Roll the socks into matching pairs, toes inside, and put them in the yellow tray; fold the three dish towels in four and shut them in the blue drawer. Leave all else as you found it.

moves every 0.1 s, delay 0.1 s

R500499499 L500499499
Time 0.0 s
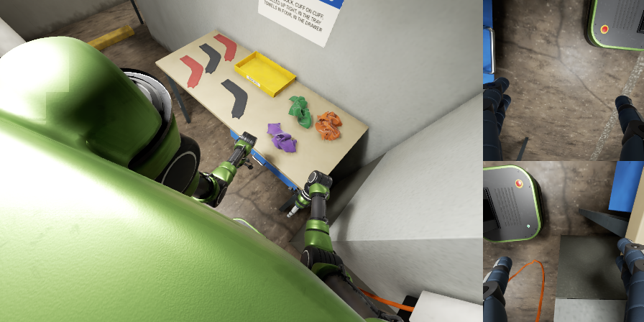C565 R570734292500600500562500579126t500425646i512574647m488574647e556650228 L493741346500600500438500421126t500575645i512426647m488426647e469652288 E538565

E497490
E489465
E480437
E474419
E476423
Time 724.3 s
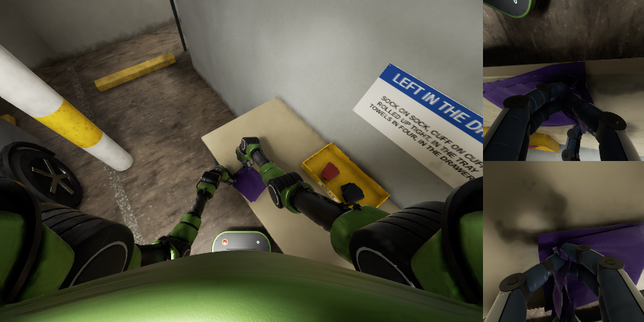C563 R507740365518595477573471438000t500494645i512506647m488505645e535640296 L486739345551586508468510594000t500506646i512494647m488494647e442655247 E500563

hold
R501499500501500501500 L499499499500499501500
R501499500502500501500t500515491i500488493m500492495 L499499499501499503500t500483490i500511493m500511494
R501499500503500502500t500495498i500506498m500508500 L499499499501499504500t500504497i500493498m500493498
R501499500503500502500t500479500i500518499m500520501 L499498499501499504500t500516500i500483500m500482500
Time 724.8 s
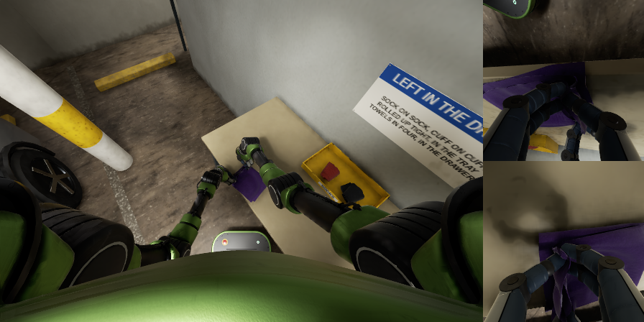C563 R506740365518596478573472438000t500494645i512506647m488506645e535640295 L486739345549587508468509594000t500506646i512494647m488494647e442655248 E500563

R501499501503500503500t500477501i500520500m500523502 L499498499501498503500t500525500i500480500m500480500
R500498501503500503500t500477502i500522501m500522502 L499498500501498503500t500524501i500479501m500479501
R499498500t500489501i500513501m500511501 L500499500501498504500t500514500i500487500m500488500
R499498500503500502500i500506500 L500499500501499504500t500505500
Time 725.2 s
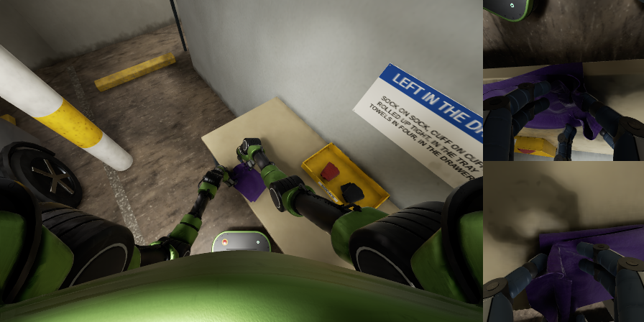C563 R506740366515597481574476437040t500470645i512527646m488528646e536641293 L485739345546588510466507594039t500530645i512473646m488473646e442655247 E500563

R499499500503500503500 L500498501502499504500i500498500m500498500
R499499500503500503500 L500498501502499504500
R499498500503500503500 L499498500501498504500
L499499500501498504500
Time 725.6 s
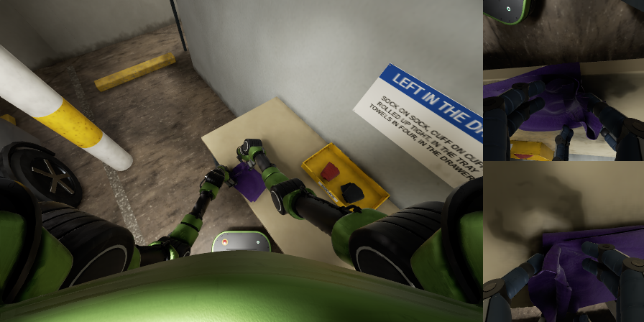C563 R506740366512598484574480436045t500468646i512530646m488530647e537643291 L485739346542590512464504593045t500532645i512469646m488470646e442655247 E500563

R499499499502500503500 L499499500501498503500
R499498500503500503500 L500499500501499503500
R499498500503500503500 L500498500501499504500
R500498500503500502500 L500498500501499504500
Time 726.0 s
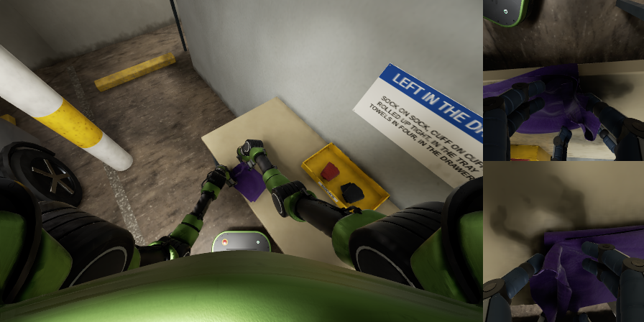C563 R505739366510599486575484436045t500468646i512530646m488530647e538644289 L485739346539591513462502593045t500532645i512469646m488470646e441655247 E500563

hold
R500500499501500501500 L500499500
hold
hold
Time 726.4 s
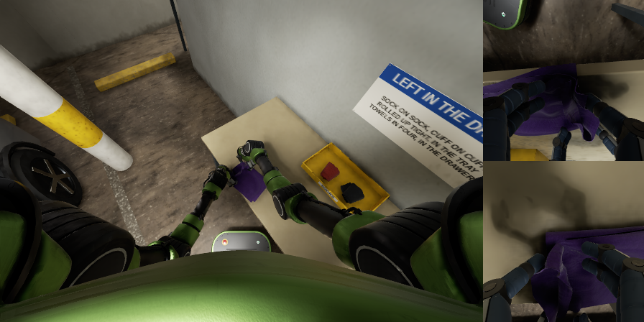C563 R505739367508599488575486435045t500468646i512530646m488530647e539645288 L484739346536592514462500592045t500532645i512469646m488470646e441655247 E500563

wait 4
R501499498
L501499498
R502499498
hold
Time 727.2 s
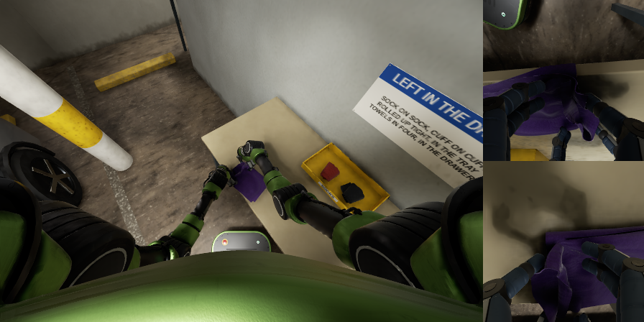C563 R505739366508599488575486435045t500468646i512530646m488530647e539645287 L484739346536592514462500592045t500532645i512469646m488470646e442655247 E500563

hold
hold
R499496501 L499497499501500501500
R499492503501500501500 L497494500
R498487505502500502500 L494489500502499501500
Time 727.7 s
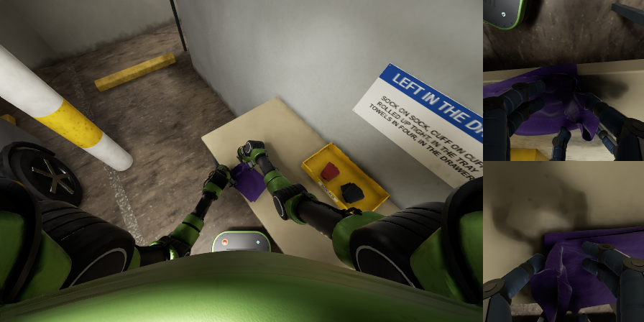C563 R506739366508599488575486435045t500468646i512530646m488530647e539645287 L484738346536592515462500592045t500532645i512469646m488470646e441655247 E500563

R499483506 L492485499502499502500
R500481506502501502500 L491483498502499502500
R503479505502501502500 L492482497502499502500
R505479504503500503500 L492482496502499502500
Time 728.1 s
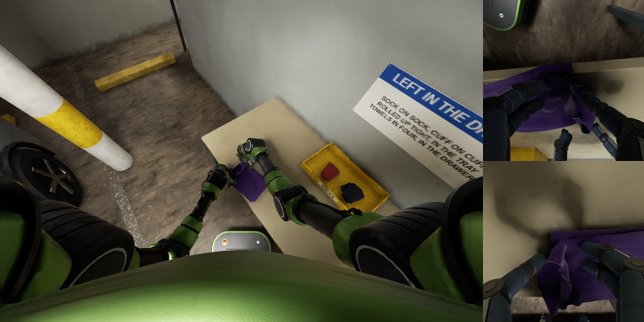C563 R505735368506599490575489435045t500468646i512530646m488530647e540646286 L482735346534593517461498592045t500532645i512469646m488470646e440655245 E500563

R508479503503500503500 L493482494
R509479502 L493482494501499501500
R511480500502500502500 L494482494501499501500
R513480499502500502500 L494483493501499501500
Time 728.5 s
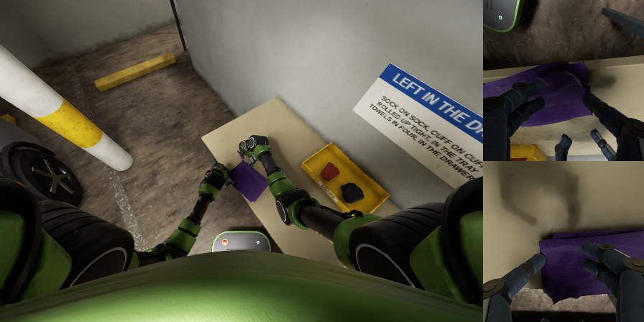C563 R507729370503600493575493435045t500468646i512530646m488530647e542647283 L480729345532593518460496592045t500532645i512469646m488470646e439654241 E500563

R516481499502500502500 L494483493
R518481498502500502500 L494484493501499501500
R520482497503500502500 L494485493501499501500
R522483496503500502500 L495486493
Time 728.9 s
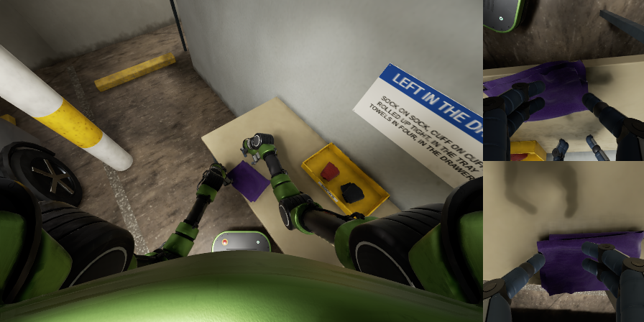C563 R511723370501600495575496434045t500468646i512530646m488530647e545649279 L478724343531593520459494591045t500532645i512469646m488470646e438654237 E500563

R522485494502500502500 L496487494502500501500
R520487494502500502500 L497490493
R516490494 L498492495501500501500
R511493496 L499495496
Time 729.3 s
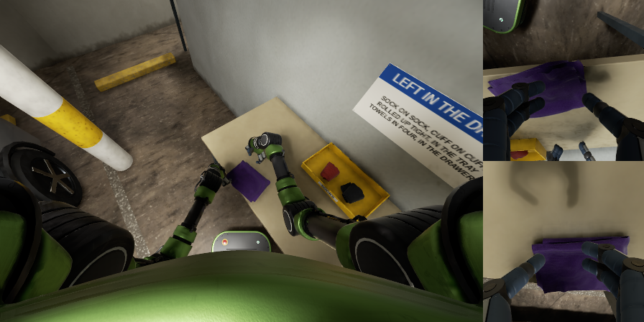C563 R518718369499600497575499434045t500468646i512530646m488530647e547651274 L476720342530593521459493591045t500532645i512469646m488470646e437654234 E500563

hold
hold
hold
hold
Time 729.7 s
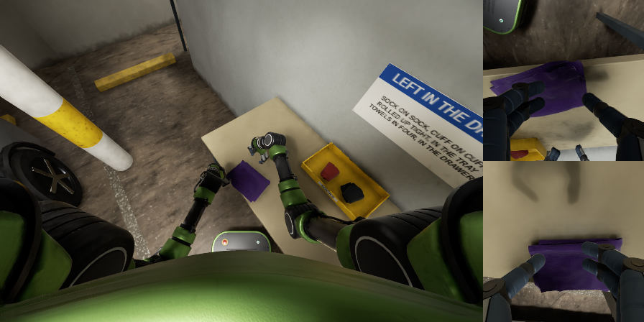C563 R520717368498600498575500434045t500468646i512530646m488530647e548651273 L476719341530593521459492591045t500532645i512469646m488470646e436653234 E500563

L500499499 B499499498
B497495491
B493489481
B489483470
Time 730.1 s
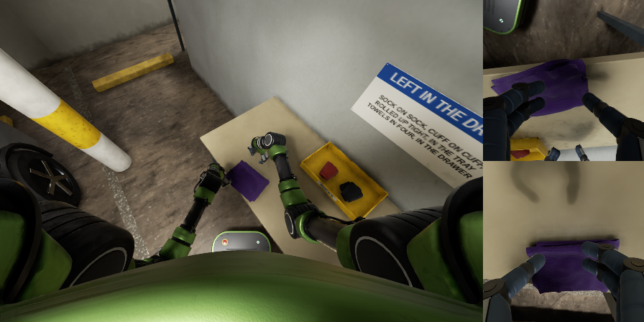C563 R522717368499600498575500434045t500468646i512530646m488530647e549651272 L478719341530593521460493591045t500532645i512469646m488470646e437653233 E500563

B485478460
B481474450
B478469442
B475465434
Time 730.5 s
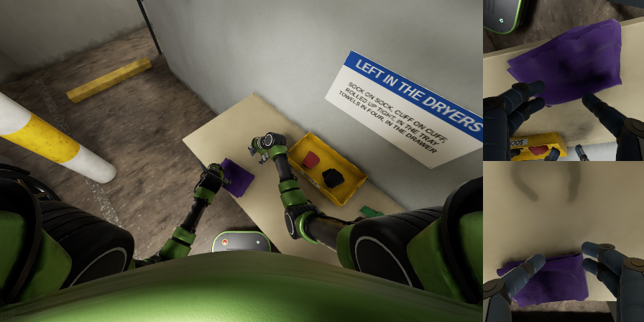C563 R525716366498600498575500433045t500468646i512530646m488530647e550651272 L481719339530593521460492591045t500532645i512469646m488470646e438653231 E500563

B472462428
B470460423
B469458419
B468457416
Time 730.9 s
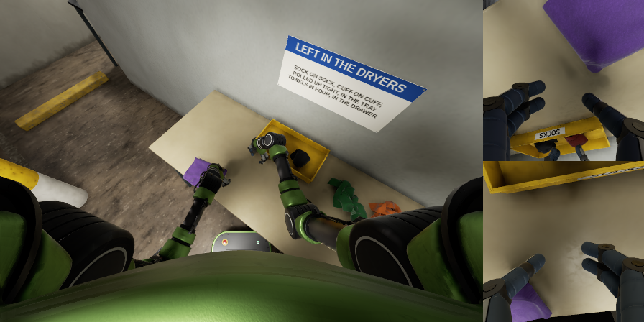C562 R526717367498600498574500433045t500468646i512530646m488530647e549651274 L481719341530593521460492591045t500532645i512469646m488470646e437653233 E500563

B466456415
B466456416
B468457417
B469458420
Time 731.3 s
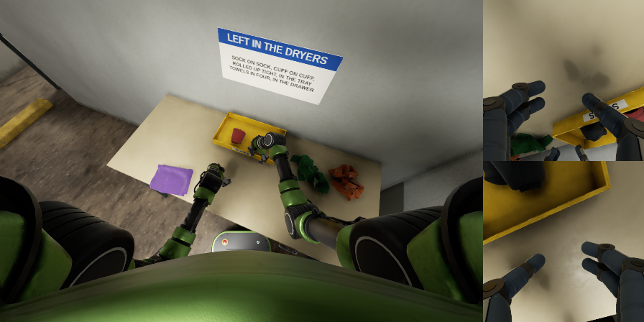C563 R528719363498600498574500433045t500468646i512530646m488530647e550654270 L483721337530593521461492592045t500532645i512469646m488470646e438656230 E500563

B471460424
B473463430
B476467436
B479471444
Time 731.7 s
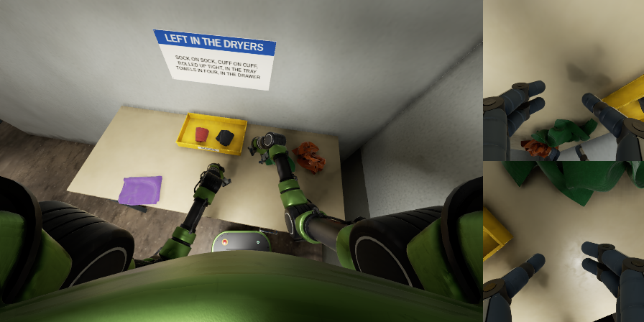C563 R525717364498600498574500433045t500468646i512530646m488530647e548651270 L481719337530593521461492592045t500532645i512469646m488470646e436653230 E500563

B482475453
B486480463
B490485473
B494491483
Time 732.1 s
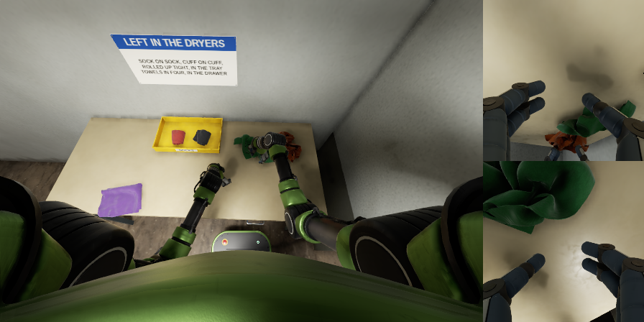C563 R524719366498600498576500435045t500468646i512530646m488530647e552654272 L480721338529593522458492590045t500532645i512469646m488470646e441656230 E500563

hold
hold
hold
hold
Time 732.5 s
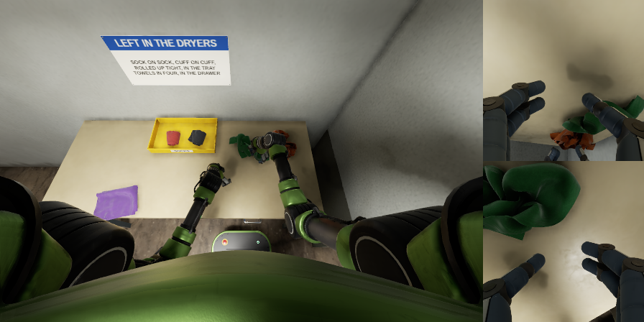C563 R523718368498600498577500436045t500468646i512530646m488530647e552653274 L479721340529593522457492590045t500532645i512469646m488470646e441655232 E500563

hold
hold
hold
hold
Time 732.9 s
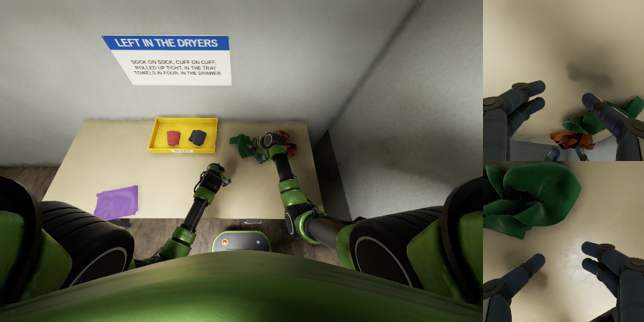C562 R523714370498600498576500435045t500468646i512530646m488530647e552649275 L479717342529593522458492591045t500532645i512469646m488470646e440651235 E500563

hold
hold
B504498500
B515493500
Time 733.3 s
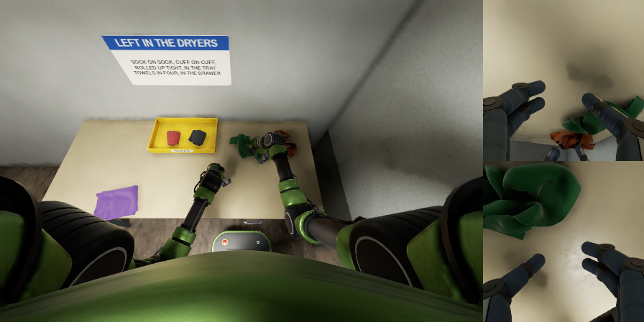C562 R523714370498600498576500435045t500468646i512530646m488530647e552649275 L479717343530593522458492591045t500532645i512469646m488470646e440651235 E500563

B529486499
B540481499
B545479499
B542480499
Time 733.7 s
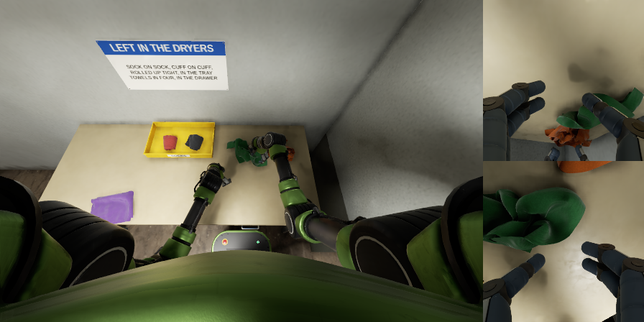C563 R527714370499600498576500435045t500468646i512530646m488530647e555650274 L483717342530593522458492590045t500532645i512469646m488470646e444652233 E500563

B531485499
B516492499
hold
hold
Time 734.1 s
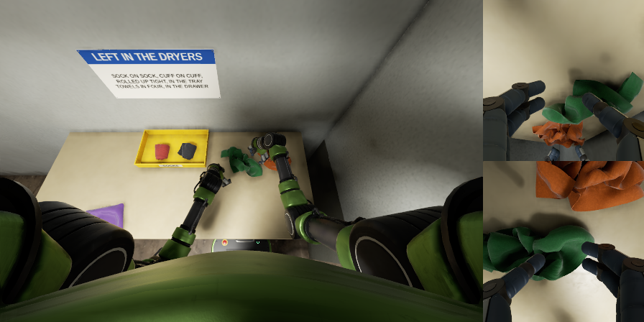C564 R522721359498600497575500434045t500468646i512530646m488530647e549655261 L478723332529593521459493591045t500532645i512469646m488470646e437656222 E500563

hold
hold
hold
hold
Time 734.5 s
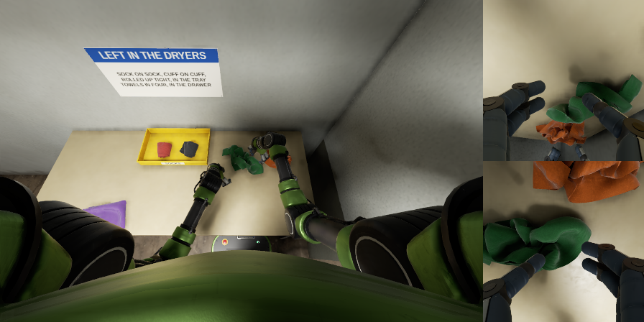C562 R523715368499600498575500434045t500468646i512530646m488530647e552651273 L479718341530593522459492591045t500532645i512469646m488470646e440653234 E500563

hold
hold
hold
R499498496
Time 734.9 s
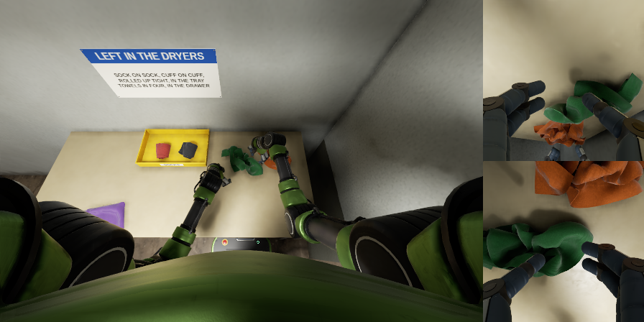C563 R522717366498600498576500435045t500468646i512530646m488530647e550652271 L477720339529593521458492591045t500532645i512469646m488470646e438654231 E500563

hold
hold
hold
R507500496500500501500t500505500i500496501m500496500 L502503505498499500500t500495500i500505500m500504500
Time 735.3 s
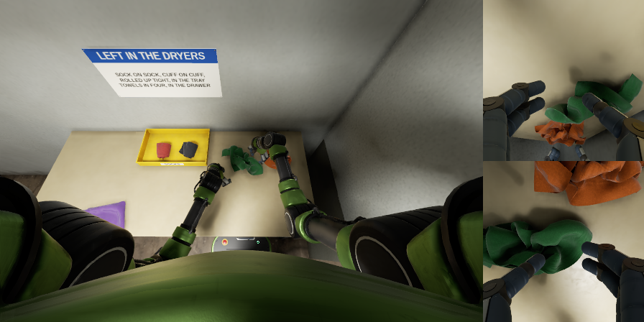C563 R524715367498600498576500435045t500468646i512530646m488530647e553650272 L480718339529593522458492590045t500532645i512469646m488470646e442652231 E500563

R514500490501501503500t500507498i500496499m500495499 L502506509497499501500
R524500483501501505500t500504500i500498500m500497500 L505510517494497501500t500498500i500501500m500502500
R531501478502502507500t500506498i500496499m500495499 L507513524492497502500t500491498i500507499m500507499
R537500473503502508500t500512497i500491498m500491498 L510515530489496502500t500497500i500502500m500502500
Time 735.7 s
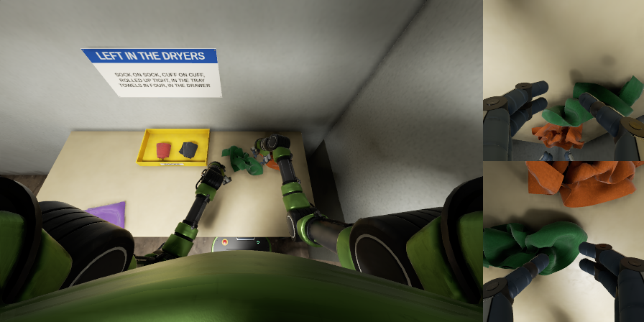C563 R526717364495600499575503434036t500473645i512527646m488527646e552653269 L479722343529594518457496590038t500528645i512473646m488473646e440655236 E500563

R540499469504502509500t500499500i500499500m500500501 L511515535487496503500t500491498i500507499m500507499
R541496466506502510500m500502501 L512511537486495503500t500503501i500498501m500498501
R539492463507503510500 L513507538485495503500t500504501
R536488461508503510500i500502501m500502500 L514502538484495503500
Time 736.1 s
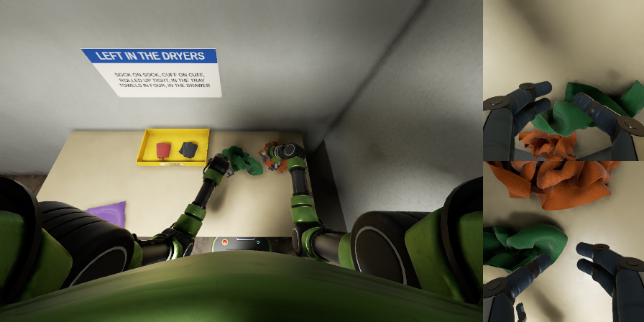C563 R538717356485599504573513433033t500475645i512524646m488525647e555655257 L482727354525596507453506588029t500523645i512477646m488477646e446655252 E500563

R534484459510504510500 L514497538484495502500
R530480459512504510500 L514490538483495503500
R527477459514505510500 L514485537483495502500
R522473461515505509500 L514479534483495503500
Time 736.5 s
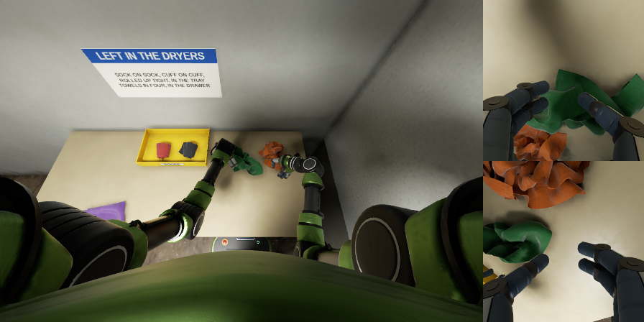C563 R548712344475596515568529432036t500473645i512526646m488526647e553655242 L486726365523597491448520583035t500527645i512474647m488474647e453652273 E500563

R518472465514505508500 L513475529484496502500
R513474471513505506500 L511475523487497502500
R510478478510504504500 L508477516489498501500
R506485485 L505484509
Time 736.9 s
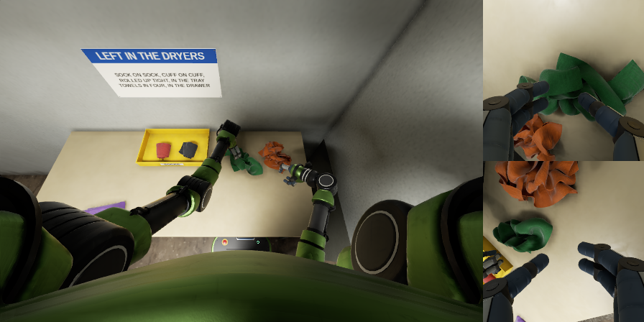C563 R554704334468590531561544434036t500473645i512526647m488526647e546653228 L490719374521595476444532576035t500527645i512474647m488474647e460642293 E500563

R503491492504501501500
hold
hold
R499500499500500500500
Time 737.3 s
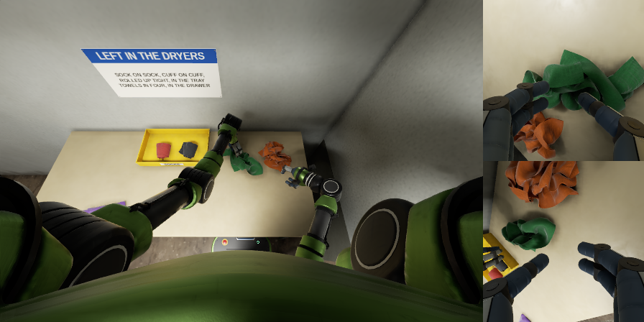C563 R555701331467588535560548436036t500473645i512526647m488526647e542652225 L491716376521594472443535574035t500527645i512474647m488474647e462638298 E500563

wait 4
L499500499
hold
hold
hold
R499500499
R499505498e500505500 L499504499e500504501
R499513498e500513500 L499512499e500512501
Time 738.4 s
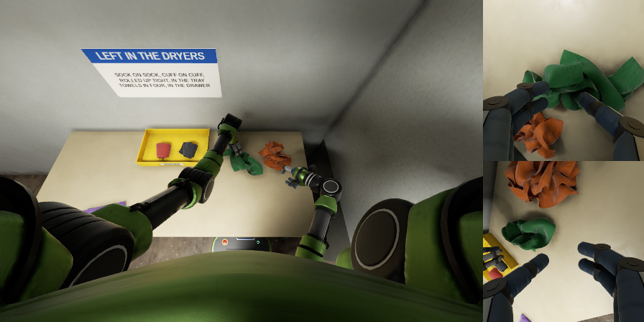C563 R555701331467588535560548436036t500473645i512526647m488526647e542652224 L491717376521594472443535574035t500527645i512474647m488474647e462638298 E500563

R499520498e500521500 L499520499e500520501
R500522499e501524501 L500522499e500522501
R500517500e501519501 L500517499e500518501
hold
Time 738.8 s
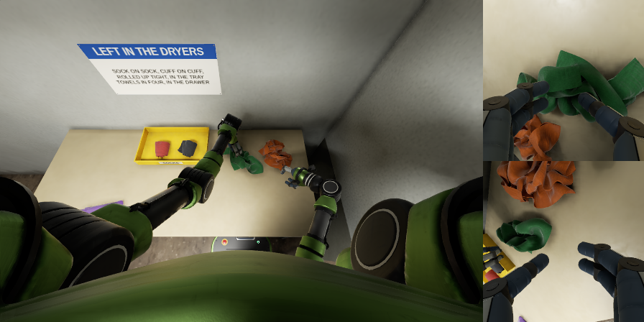C563 R551702333467588535560548436036t500473645i512526647m488526647e540652226 L488718377521594472443535574035t500527645i512474647m488474647e459638300 E500563

hold
hold
hold
hold
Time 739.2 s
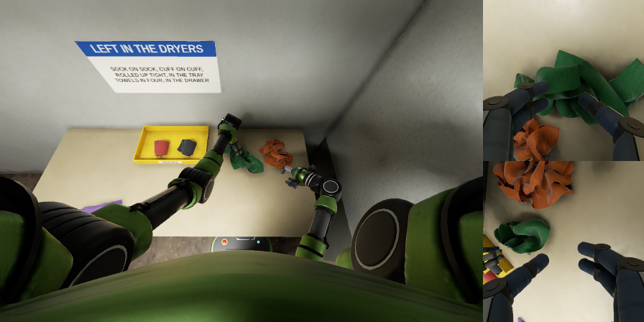C563 R557701329467588535560548436036t500473645i512526647m488526647e545652223 L493716373522594472443535574035t500527645i512474647m488474647e464638296 E500563

L498502499
L497504498
L496507497
L495509497500499500500
L495511497
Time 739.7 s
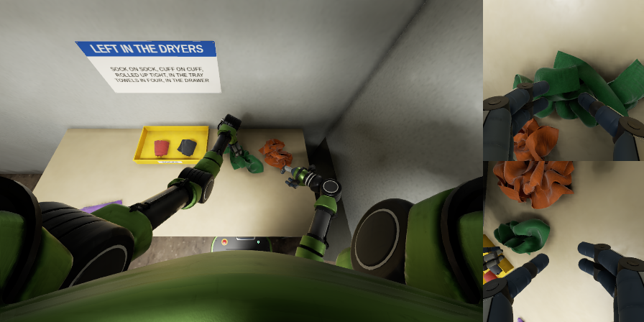C563 R557701330467588535560548436036t500473645i512526647m488526647e545652223 L492718373522594472443535574035t500527645i512474647m488474647e464638296 E500563

L496513497
L497513497
L498513497501500500500
L499512498
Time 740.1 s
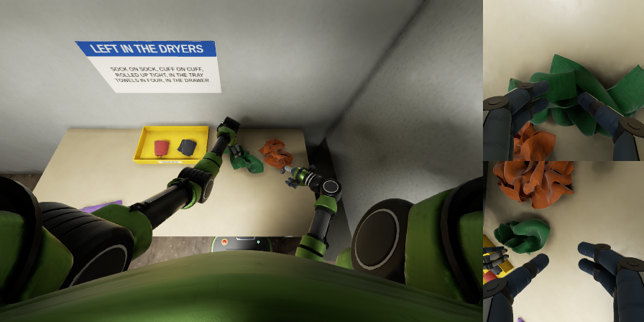C563 R557701330467588535560548436036t500473645i512526647m488526647e545652223 L491721373522593472442536573035t500527645i512474647m488474647e463638296 E500563

L500511498
L500508499
L500506499
hold
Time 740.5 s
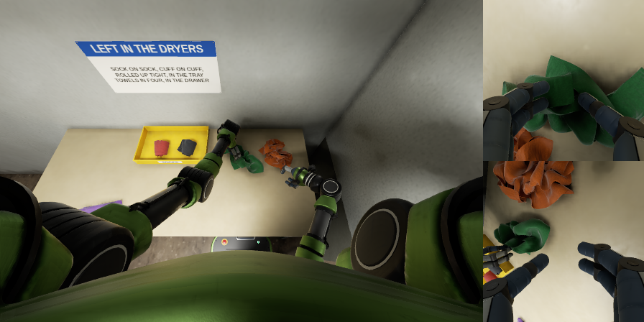C563 R557701330467588535560548436036t500473645i512526647m488526647e545652223 L491725372522594472442535574035t500527645i512474647m488474647e464638297 E500563

hold
hold
hold
L500500498499500499500t500495500i500506500m500506500
L500500498498500499500
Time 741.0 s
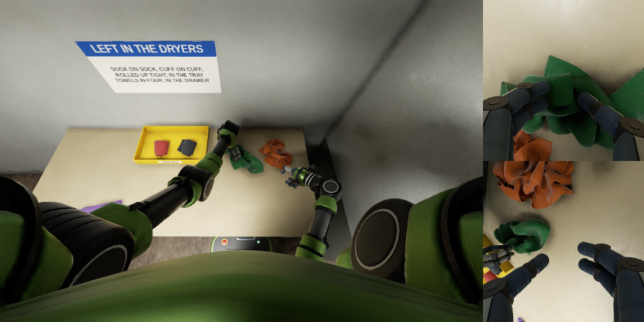C563 R557701330467588535560548436036t500473645i512526647m488526647e545652223 L491726372522594473442535574034t500526645i512475647m488475647e464637297 E500563

L500500498497500498500t500495500
L500500498496500497500t500495500i500506500m500506500
L500500497496500497500t500495500i500506500m500506500
L501500498496500497500t500495500i500506500m500506500
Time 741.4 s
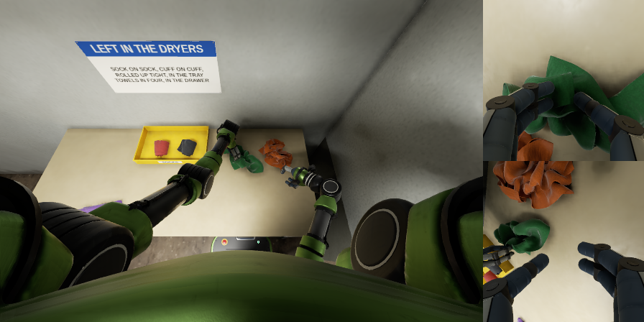C563 R557701330467588535560548436036t500473645i512526647m488526647e545652223 L491726372524592470443539572022t500521645i512481647m488481647e464636299 E500563

L501500498497500497500t500495500i500506500m500506500
L501500498497500497500t500495500i500506500m500506500
L500500497497500497500t500495500i500506500m500506500
L500499498496500497500t500495500i500506500m500506500
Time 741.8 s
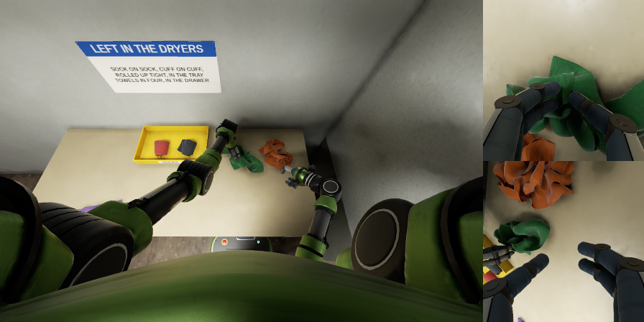C563 R557701330467588535560548436036t500473645i512526647m488526647e545652223 L492727371527590466444543571009t500515646i512488647m488488647e464634301 E500563

L500499498496500497500t500495500i500506500m500506500
L501499498496500497500t500495500i500506500m500506500
L500499498496500497500t500495500i500506499m500507499
L501499498497500497500t500494500i500506499m500507499
